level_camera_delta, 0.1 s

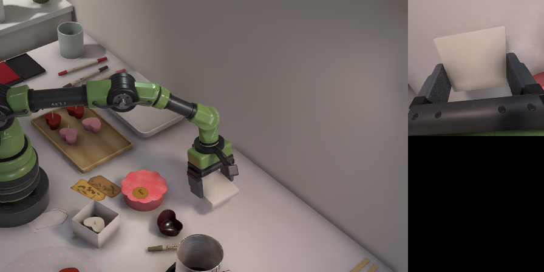R 111 1100 1090, 15 98 -15, -78 2 -63, 81. Camera 1157, 5 66 75, 100 -8 0

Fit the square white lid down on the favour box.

R486461493509517493499
